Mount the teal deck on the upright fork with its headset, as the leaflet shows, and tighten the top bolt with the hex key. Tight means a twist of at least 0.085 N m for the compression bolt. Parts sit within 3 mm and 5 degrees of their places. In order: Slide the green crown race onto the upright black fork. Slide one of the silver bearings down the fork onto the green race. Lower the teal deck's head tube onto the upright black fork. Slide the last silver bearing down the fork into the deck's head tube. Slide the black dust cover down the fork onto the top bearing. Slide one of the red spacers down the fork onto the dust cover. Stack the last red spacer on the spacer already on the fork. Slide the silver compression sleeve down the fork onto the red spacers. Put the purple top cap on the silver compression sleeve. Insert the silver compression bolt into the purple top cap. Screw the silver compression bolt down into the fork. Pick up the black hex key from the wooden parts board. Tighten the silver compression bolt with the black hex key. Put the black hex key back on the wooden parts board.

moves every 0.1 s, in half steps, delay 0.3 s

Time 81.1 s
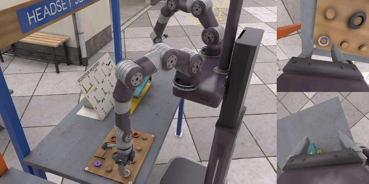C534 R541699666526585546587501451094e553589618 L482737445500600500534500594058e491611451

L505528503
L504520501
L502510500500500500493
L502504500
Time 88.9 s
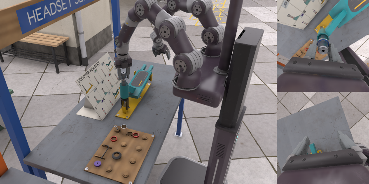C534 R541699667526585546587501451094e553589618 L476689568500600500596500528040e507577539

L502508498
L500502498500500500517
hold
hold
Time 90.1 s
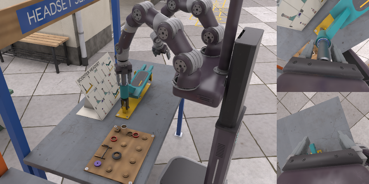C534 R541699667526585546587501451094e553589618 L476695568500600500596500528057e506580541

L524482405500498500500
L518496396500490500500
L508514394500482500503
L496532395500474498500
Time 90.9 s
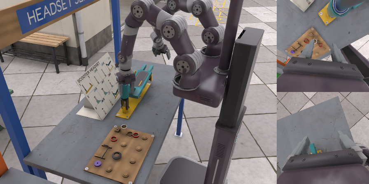C534 R541699667526585546587501451094e553589618 L480696536500600501591499542057e501574522

L483552401498464502500
L485552401500464502500
L485550401500464500503
L482550400500464500500
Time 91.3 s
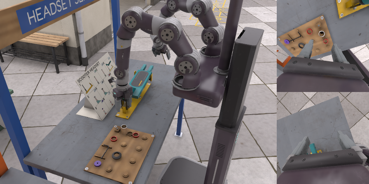C534 R541699667526585546587501451094e553589618 L477707516501600500577499563062e491582510

L484552399498464500500
L485552401498464502500
L485552405498466502503
L487556417500470502500
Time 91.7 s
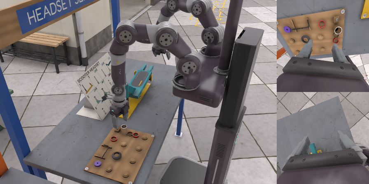C534 R541699667526585546587501451094e553589618 L473717496501600501559499581065e485593493

L492560434500476500500
L496552462
L500542486498496502500
L499528496
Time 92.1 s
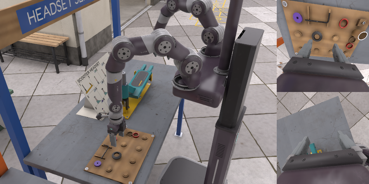C534 R541699666526585546587501451094e553589618 L470729478500600501539499592068e483604479

L502516500
L502506500
hold
hold
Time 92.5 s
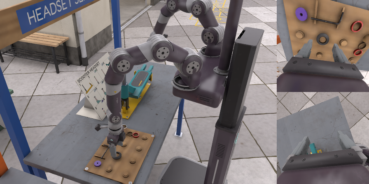C534 R541699666526585546587501451094e553589618 L470737475500600500536500593068e482611477

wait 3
L502498502
hold
L502498502
hold
hold
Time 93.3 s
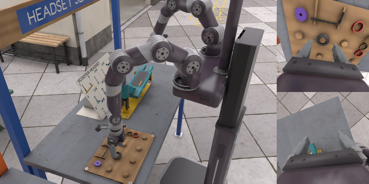C534 R541699666526585546587501451094e553589618 L470738475500600500536500593068e481611477

L502512500
L502528500
L502534500
L500530500
L502520500
L504510499500500500492
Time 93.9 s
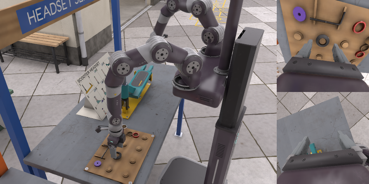C534 R541699666526585546587501451094e553589618 L470742475500600500536500593068e481616477

L502504500
L502502500
hold
hold
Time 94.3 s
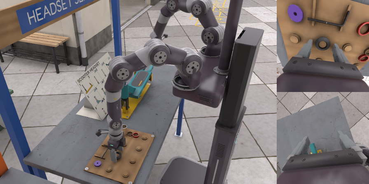C534 R541699666526585546587501451094e553589618 L470746475500600500536500593060e481619477

L502498500500500500479
hold
hold
hold
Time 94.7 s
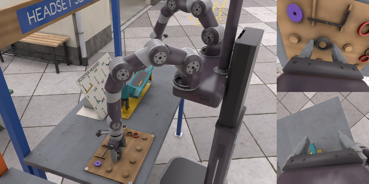C534 R541699666526585546587501451094e553589618 L470746475500600500536500593050e481620477

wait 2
L502474502
L502446502
L503418506
L504404512
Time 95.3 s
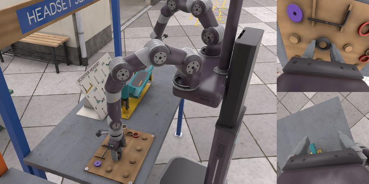C534 R541699666526585546587501451094e553589618 L470745475500600500536500593049e481618477

L503396522
L505398530
L506400542500506500500
L508402551500516500500
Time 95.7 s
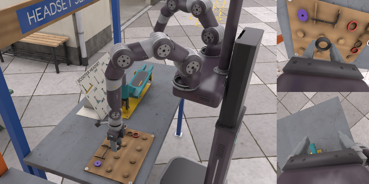C534 R541699666526585546587500451094e553589618 L470726477499600500536500593049e483600480

L508406564502528498500
L508412576502536498500
L507418586502538498500
L508426594500538498500
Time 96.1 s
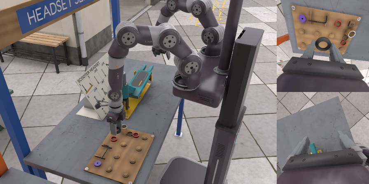C534 R541699666526585546587501451094e553589618 L471706487499600500545501589049e490581489

L511432597502538500500
L510438602502538500500
L512440601502538498500
L510440604502536498500
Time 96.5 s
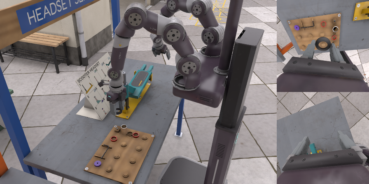C534 R541699667526585546587500451094e553589618 L472691506499600499568501574049e499569503

L510440604502536500500
L510440604502538500500
L510440604502538500500
L510446602502536498500
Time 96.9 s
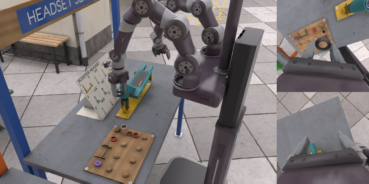C534 R541699667526585546587501451094e553589618 L474679527500600499585501553049e508562513

L509464598502526500500
L508484594502516500500
L508504588502508500500
L507516582
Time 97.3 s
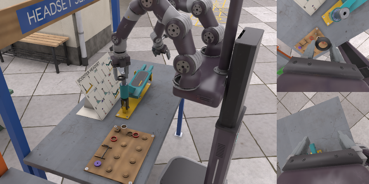C534 R541699667526585546587501451094e553589618 L475668548500600499595501532049e514559522

L506518566
L506516550
L504514528
L502512512
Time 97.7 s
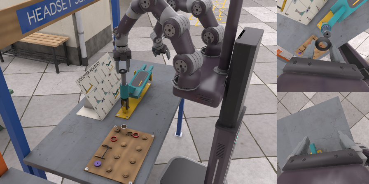C534 R541699667526585546587501451094e553589618 L476671565500600499596500528049e513564531

hold
hold
hold
hold
